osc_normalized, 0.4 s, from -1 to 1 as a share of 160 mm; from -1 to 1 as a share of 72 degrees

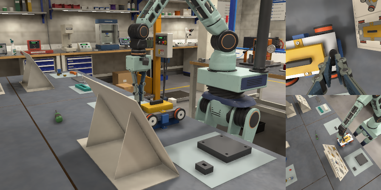R 504 -43 144, 0 1 -100, 100 7 0, 11. Base. Camera 1073 888 442, -52 -82 -26, -84 54 0

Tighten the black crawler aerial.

[0.000, 0.000, -0.001, -0.003, 0.001, -0.705, 1.00, 0.000, 0.000, 0.000]
